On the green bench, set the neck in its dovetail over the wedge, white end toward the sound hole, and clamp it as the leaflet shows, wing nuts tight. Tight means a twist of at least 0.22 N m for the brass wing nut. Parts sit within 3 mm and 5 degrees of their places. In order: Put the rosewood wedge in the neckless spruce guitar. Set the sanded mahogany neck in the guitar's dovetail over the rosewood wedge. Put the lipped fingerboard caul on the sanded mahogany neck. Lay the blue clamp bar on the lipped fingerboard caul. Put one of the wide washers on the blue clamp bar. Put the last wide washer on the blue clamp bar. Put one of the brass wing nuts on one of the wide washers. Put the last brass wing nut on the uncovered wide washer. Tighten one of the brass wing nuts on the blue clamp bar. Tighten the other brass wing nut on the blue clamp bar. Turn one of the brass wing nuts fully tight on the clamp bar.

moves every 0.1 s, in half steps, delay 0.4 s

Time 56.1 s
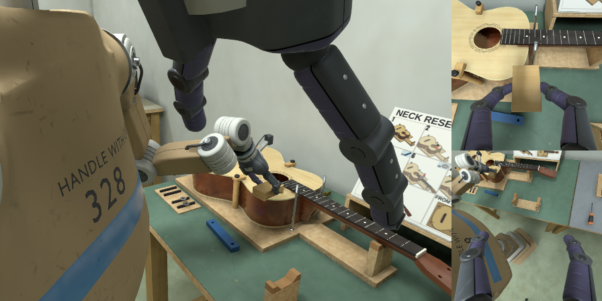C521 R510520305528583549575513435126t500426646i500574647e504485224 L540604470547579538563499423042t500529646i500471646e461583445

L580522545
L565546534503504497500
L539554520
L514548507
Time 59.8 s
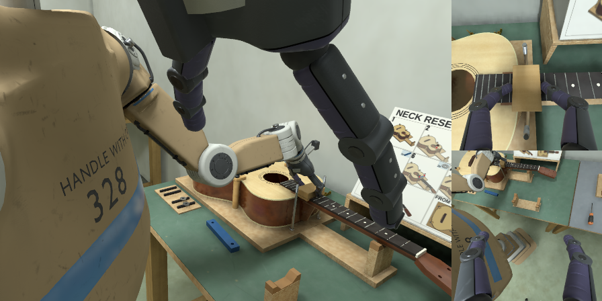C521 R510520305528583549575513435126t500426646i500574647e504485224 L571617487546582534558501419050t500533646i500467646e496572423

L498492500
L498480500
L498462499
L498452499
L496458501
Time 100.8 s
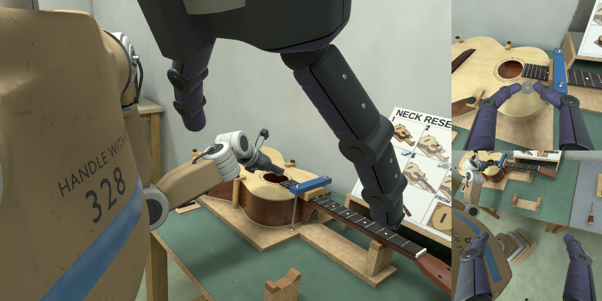C521 R510520305528583549575513435126t500426646i500574647e504485224 L546602485555554564576499435020t500520646i500483647e466590408

L507522496
L500516500
L496508501
hold
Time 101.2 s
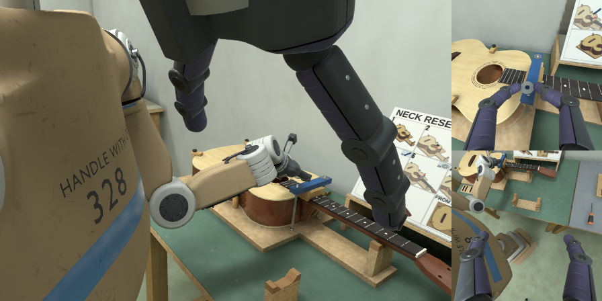C521 R510520305528583549575513435126t500426646i500574647e504485224 L559604478553555565577501437020t500520646i500483647e476586405

hold
hold
hold
L497498503
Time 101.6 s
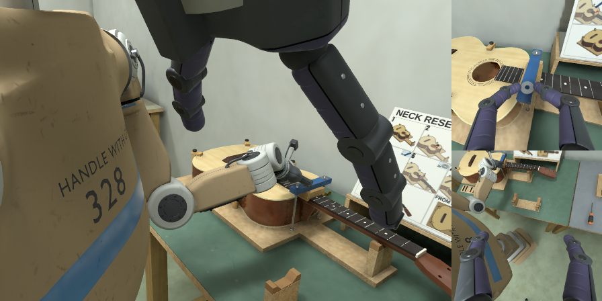C521 R510520305528583549575513435126t500426646i500574647e504485224 L559607478553554565577500437020t500520646i500483647e476586405

L497498505
hold
L497496503
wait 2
L496502501498500500500
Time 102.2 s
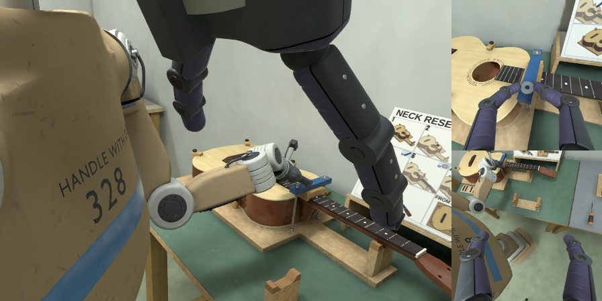C521 R510520305528583549575513435126t500426646i500574647e504485224 L559607478553554565577500437020t500520646i500483647e476586405

L495504503
L497504503
hold
hold
hold
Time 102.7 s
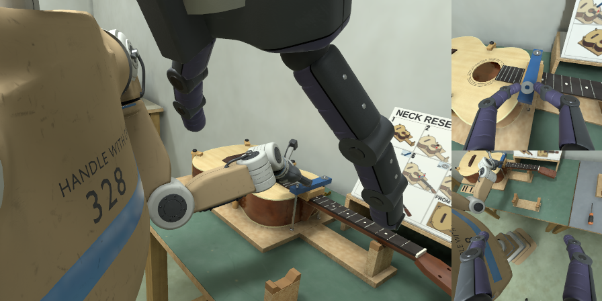C521 R510520305528583549575513435126t500426646i500574647e504485224 L559607478553555565577500437020t500520646i500483647e476586406

hold
hold
L496498501
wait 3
L498500500498500500500
L498502500
L498502500
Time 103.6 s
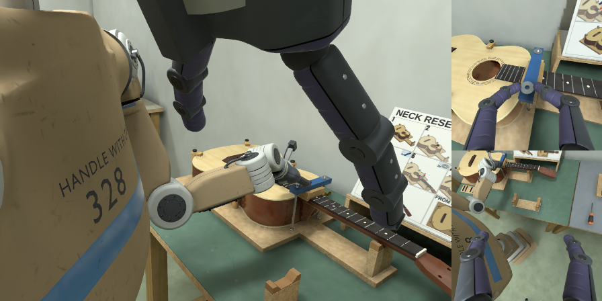C521 R510520305528583549575513435126t500426646i500574647e504485224 L559608479553555565577500437020t500520646i500483647e475586406

L498502500
L498502500
L498502500
L496502501
L496502501
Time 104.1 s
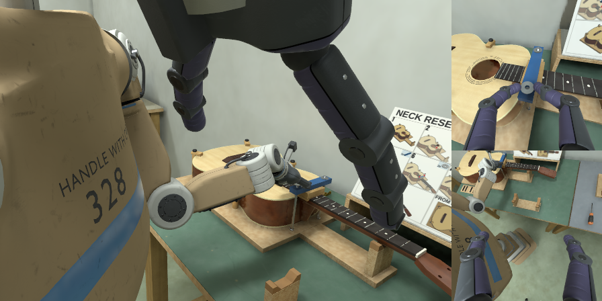C521 R510520305528583549575513435126t500426646i500574647e504485224 L559609479553556564577500437020t500520646i500483647e475586406

hold
hold
hold
Lt500499500i500501500
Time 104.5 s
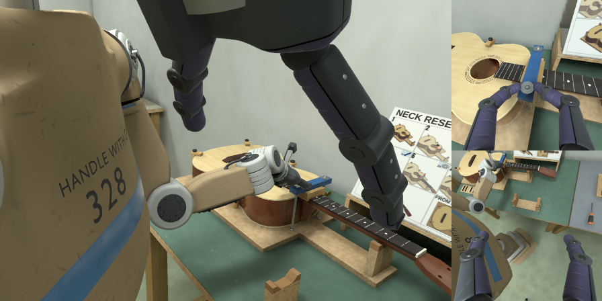C521 R510520305528583549575513435126t500426646i500574647e504485224 L559610479553556564577500437020t500520646i500483647e475587405

Lt500501500i500501500
Lt500502500i500498500
Lt500505500i500496500
hold
Lt500502500i500496500
hold
Li500498500
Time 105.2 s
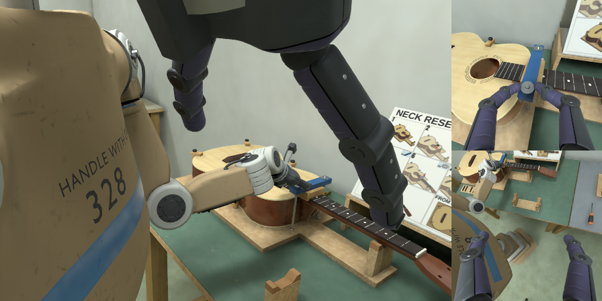C521 R510520305528583549575513435126t500426646i500574647e504485224 L559610479553556564577500437024t500522646i500481647e475587405

L498496500
L498492500
L498478500
L498462500
L498456500
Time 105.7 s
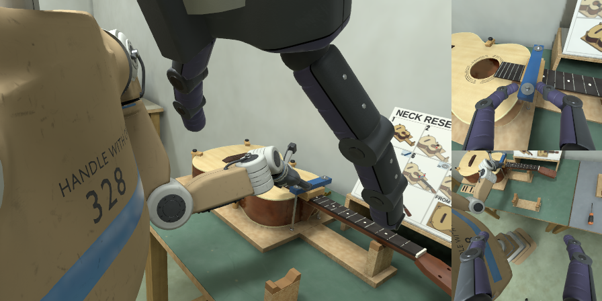C521 R510520305528583549575513435126t500426646i500574647e504485224 L559610479553556564577500437030t500524646i500477647e475587405

L498464500
L498478500e510496510
hold
L497496503
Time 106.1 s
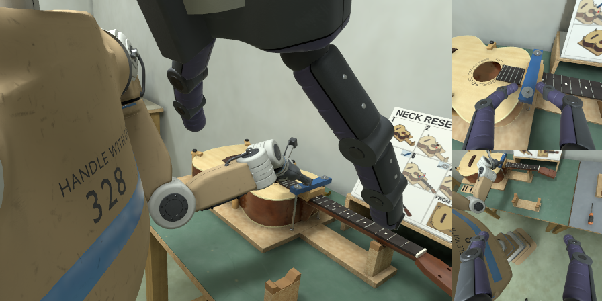C521 R510520305528583549575513435126t500426646i500574647e504485224 L559603478553556564577500437030t500524646i500477647e477586406

hold
hold
B499501499
B498506496
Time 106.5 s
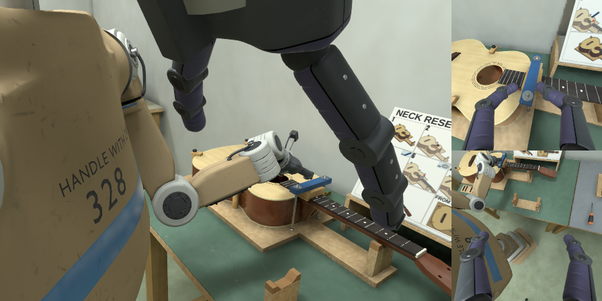C521 R510520305528583549575513435126t500426646i500574647e504485224 L559601479553556564577500437030t500524646i500477647e478585407

B495513490
B493520485
B490527480
B488534476
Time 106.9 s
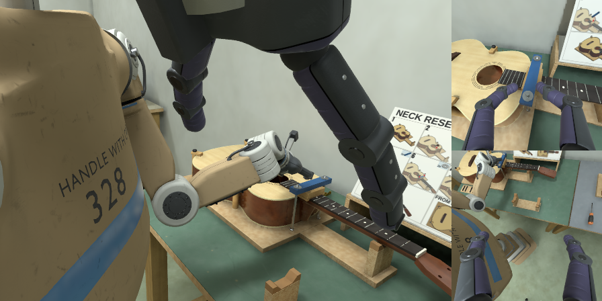C521 R510520305528583549575513435126t500426646i500574647e503485225 L559601479553556564577500436030t500524646i500477647e478585408

L498498500 B485541471
B484545467
B483550463
B482553461
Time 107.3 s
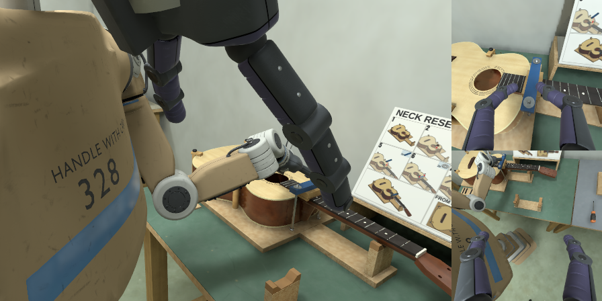C521 R503520312530583547571513431126t500426646i500574647e492484233 L562601483556556561574500432030t500524646i500477647e477585416

B480557459
B480558458
B480561457
B480561457
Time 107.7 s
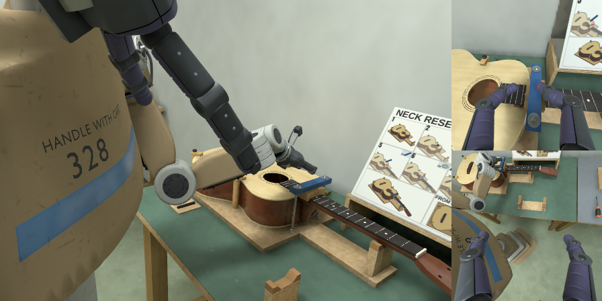C521 R491520327535583544563513424126t500426646i500574647e472485249 L567601490562556555566500425030t500524646i500477647e476585433

B480559457
B480559457
B480556459
B482552462
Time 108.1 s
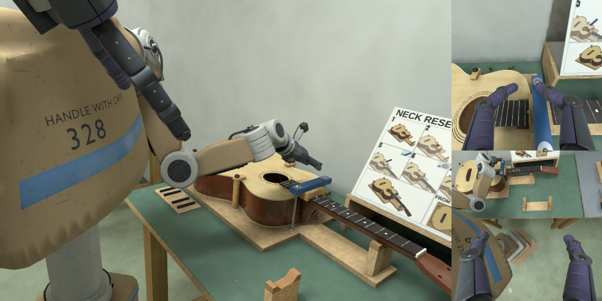C521 R479520346540583539554513417126t500426646i500574647e451485270 L575601499569556547557500418030t500524646i500477647e477585453

B483548466
B485543469
B487536474
B489531477
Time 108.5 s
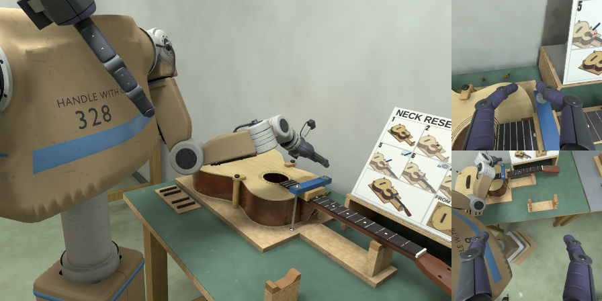C521 R470520365545583534544513411126t500426646i500574647e433485293 L583601506574556538546500411030t500524646i500477647e481585471

B491524483
B494517488
B497509493
hold
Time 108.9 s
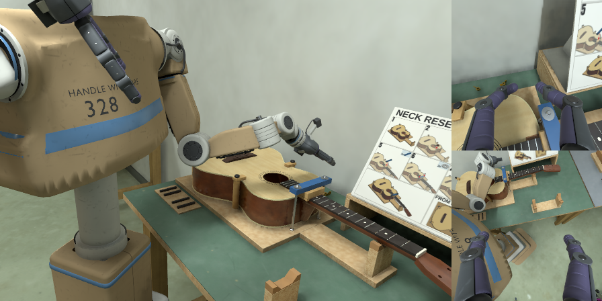C521 R465520379547583530536513408126t500426646i500574647e422485310 L589601510576556532539500408030t500524646i500477647e485585483

hold
hold
hold
hold
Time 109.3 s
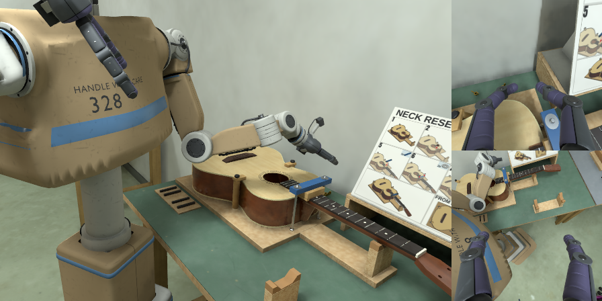C521 R464520383548583529534513407126t500426646i500574647e419485315 L591601511577556530537500407030t500524646i500477647e486585487

hold
hold
hold
L506500525497510507500
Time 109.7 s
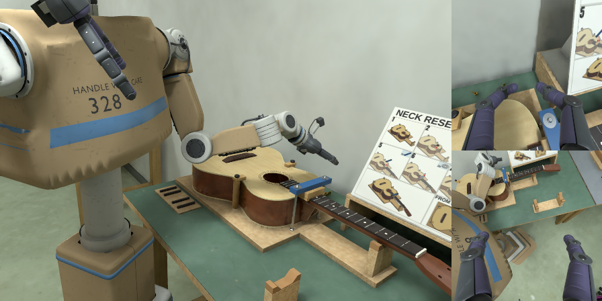C521 R464520383548583529534513407126t500426646i500574647e419485315 L591601511577556531537500407030t500524646i500477647e486585487

L512504551495520515500
L516506570492526520500
L518508576493528524500
L518508576495530524500
L517508574497530523500
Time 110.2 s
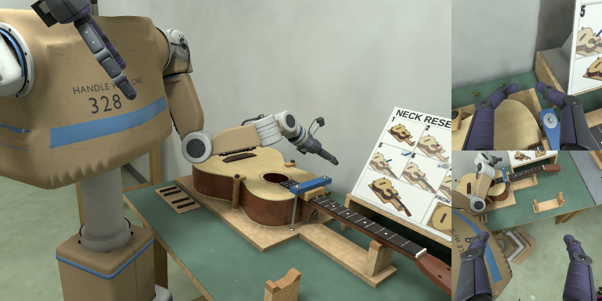C521 R464520382548583529534513407126t500426646i500574647e419485315 L592601513577558527533500406030t500524646i500477647e488586491

L517508572497530523500
L517506572498530525500
L519506572500528525500
L519506572502528524500
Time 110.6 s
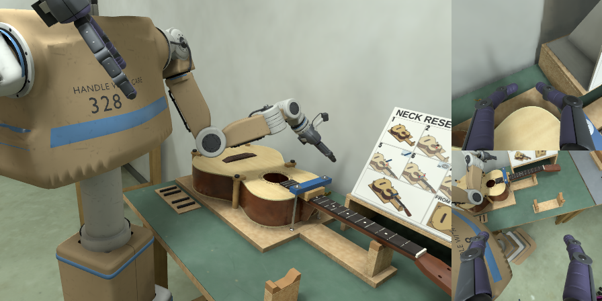C521 R464520383548583529534513407126t500426646i500574647e419485315 L596604528569571510514500401030t500524646i500477647e498582498

L516504568501526522500
L511502555502522518500
L505500532502514510500
hold
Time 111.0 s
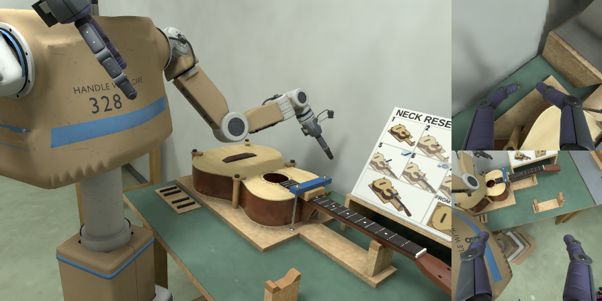C521 R464520383548583529534513407126t500426646i500574647e419485315 L600607542556583496492500400030t500524646i500477647e513571511

L496496499
hold
hold
hold
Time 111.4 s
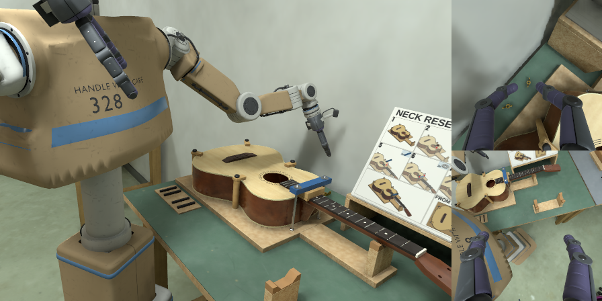C521 R464520383548583529534513407126t500426646i500574647e419485315 L602608552546588490479500402030t500524646i500477647e518563521

L498496499
L497494497
hold
hold
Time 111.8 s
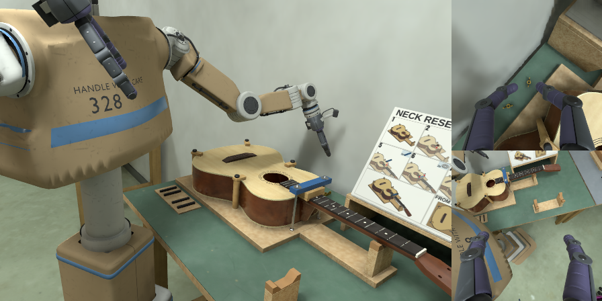C521 R464520383548583529534513407126t500426646i500574647e419485315 L602608552546588490479500402030t500524646i500477647e518563521

hold
R496502499 L496500499
R496512499e504516499 L496512499e504512499
R496528499e504532501 L498528499e505526497
R496544499e504546499 L498542499e505538497
R498552500e500548498 L498548499e503540497
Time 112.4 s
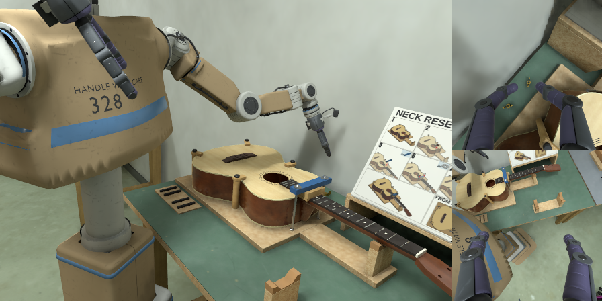C521 R464520383548583529534513407126t500426646i500574647e419485315 L602608551546588490479500402030t500524646i500477647e518563520

R496550501e498548499 L498548499e504542499
R496548499e496548499 L496546499e504544499
R496544499e500548498 L496542501e502542500
R496544499e502548500 L496542499e504542499
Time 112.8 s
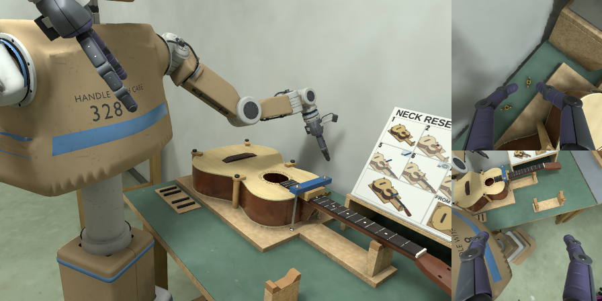C521 R464527383548583529534513407126t500426646i500574647e419493315 L602615551546588490479500402030t500524646i500477647e518570520

R496544499e504548499 L498542499e504542499
R496542499e508548500 L498540499e504542499
R496532501e509542504 L498530499e504540499
R496514501e494520501 L498512499e504522499
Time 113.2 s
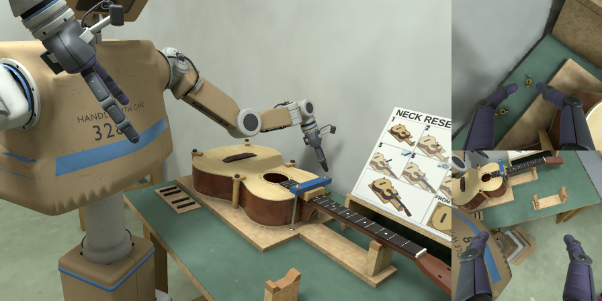C521 R464538383548583529534513407126t500426646i500574647e419503315 L602626551546588490479500402030t500524646i500477647e519580519

Re485506499 Le504506499
hold
R496500499
hold
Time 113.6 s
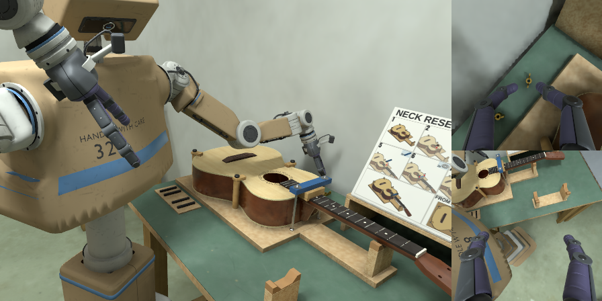C521 R464546383548583529534513407126t500426646i500574647e419510315 L602634551546588490479500402030t500524646i500477647e519588519

Lt500497500i500503500
L498514499t500495498i500507498
L498536499500498500500t500498500i500501500
L497550497500496500500t500494498i500508497
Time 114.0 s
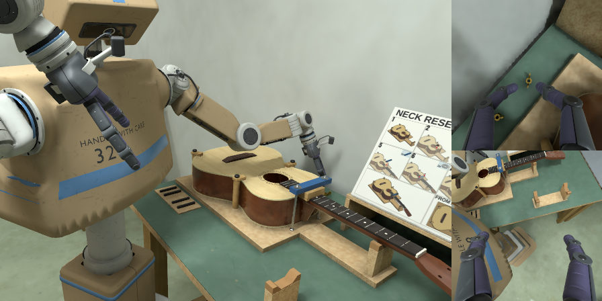C521 R464546383548583529534513407126t500426646i500574647e417510315 L602634551546588490479500402030t500524646i500477647e520587518

L497550497t500501501i500499501
L498540499500498500500t500496499i500508498
L496530499t500501501i500498501
L496518499t500496499i500506498
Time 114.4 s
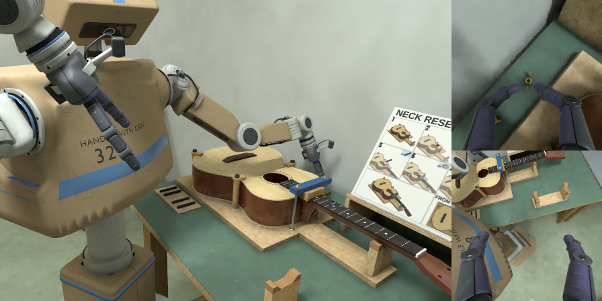C521 R464546383548583529534513407126t500426646i500574647e417510315 L602641551546588490480500402022t500520645i500481646e519588518

L496512499t500501501i500497502
L498504500
Li500496502
hold
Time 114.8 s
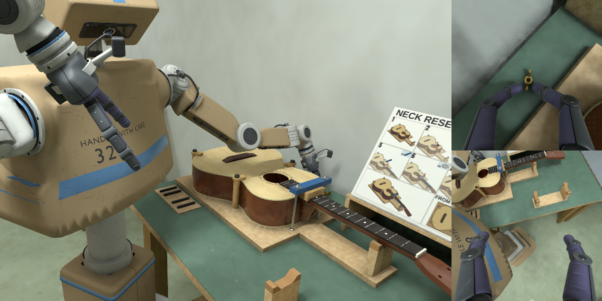C521 R464546383548583529534513407126t500426646i500574647e417510315 L602648551546588491481499402017t500518645i500484645e519588519

hold
Lt500495500i500506500
Li500506500
Lt500495500
Lt500495500i500506500
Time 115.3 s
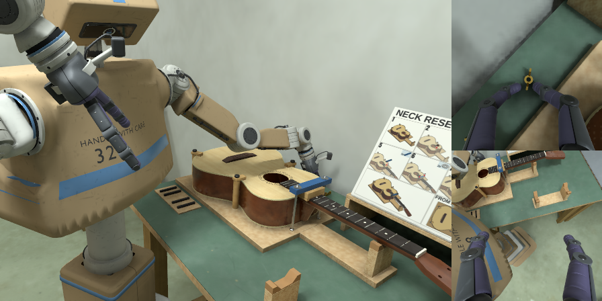C521 R464546383548583529534513407126t500426646i500574647e417510315 L602649551546588491481499402020t500519646i500482647e519588519

Lt500495500i500506500
Lt500495500i500506500
Lt500495500i500506500
Lt500499499i500503498
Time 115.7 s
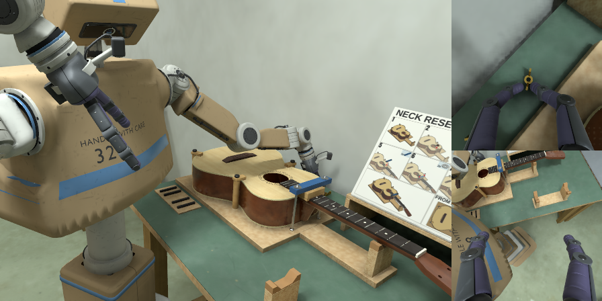C521 R464546383548583529534513407126t500426646i500574647e417510315 L602649551546588491481499402008t500513646i500488647e519588519

Lt500493496i500511494
Lt500488493i500519489
L496494499t500485492i500522488
L496486499t500486493i500521489
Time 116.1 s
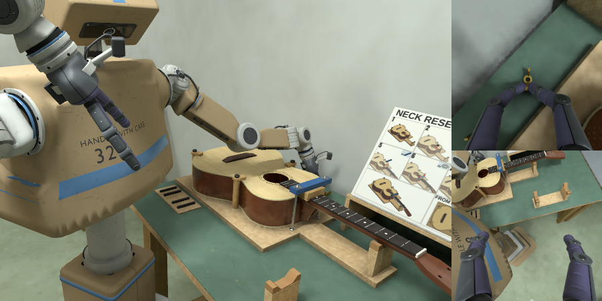C521 R464546383548583529534513407126t500426646i500574647e417510315 L602649551546588491481499402000t500509647i500492648e519588519

L498476499
L498468500
L498462499
L498454499
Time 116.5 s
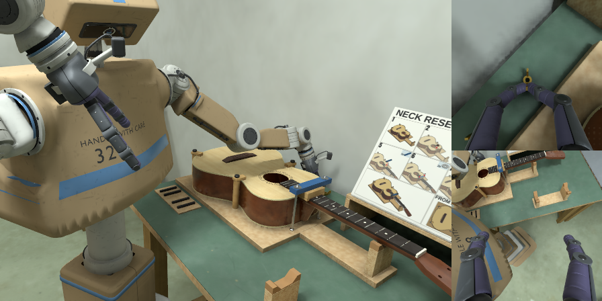C521 R464546383548583529534513407126t500426646i500574647e417510315 L602648551546588491481499402000t500508645i500494646e519588519

L498452499
L496468499
hold
L498496499
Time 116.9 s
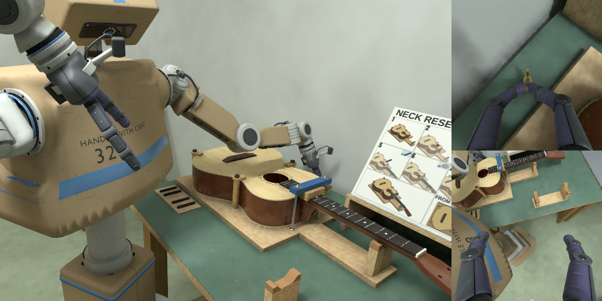C521 R464546383548583529534513407126t500426646i500574647e417510315 L602642551546588491481500402000t500508645i500494646e519588518

hold
L498494500
R496490499e504494499 L496488501e502490501
R496476499e506482501 L496476501e502476500
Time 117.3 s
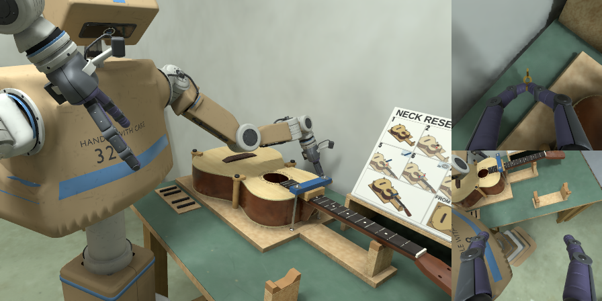C521 R464546383548583529534513407126t500426646i500574647e417510315 L602638551546588491481500402000t500508645i500494646e519588518

R496462499e510468500 L498460499e502462500
R498454499e511460502 L498450499e502454500
R498444500e511454504 L498442499e504450499
R496448501e509454502 L498444500e504452499
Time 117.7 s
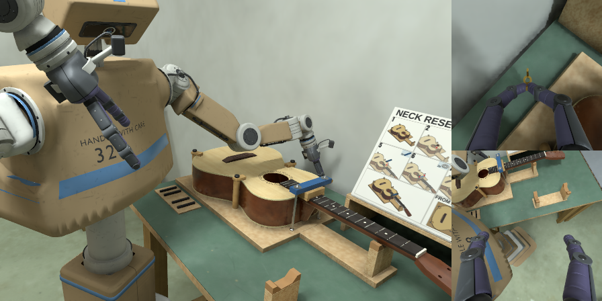C521 R464544383548583529534513407126t500426646i500574647e418508315 L602636551546588491481500402000t500508645i500494646e519586518

R496454499e504458501 L496452501e502454500
R496458499e502460500 L496456499e502456500
R496454499e502458500 L498452499e502454500
R496458499e502460500 L498454499e502454500
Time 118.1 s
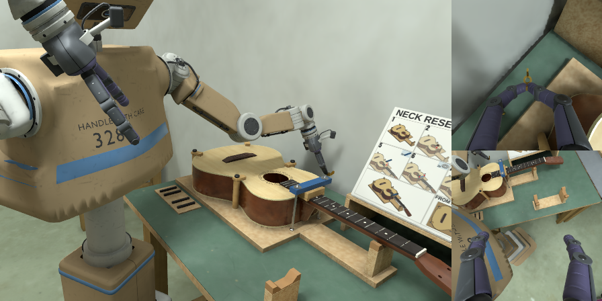C521 R464533383548583529534513407126t500426646i500574647e419499316 L602625551546588491481500402000t500508645i500494646e520577518

R496458499e502460500 L496456499e502454500
R496458501e502460500 L496456499e502454500
R496454501e502458500 L498452499e502454500
R498456499e502460500 L498454499e502454500
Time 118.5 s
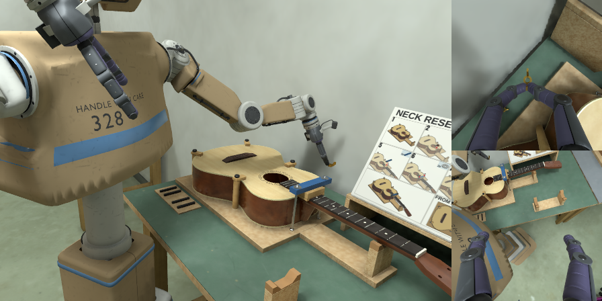C521 R464525383548583529534513407126t500426646i500574647e419490316 L602617551546588491481500402000t500508645i500494646e520568518

R496456499e502460500 L496456499e502454500
R496456499e502458500 L496454499e502452500
R496458499e501460498 L496456499e502452500
R496468499e503466495 L496464499e502454500
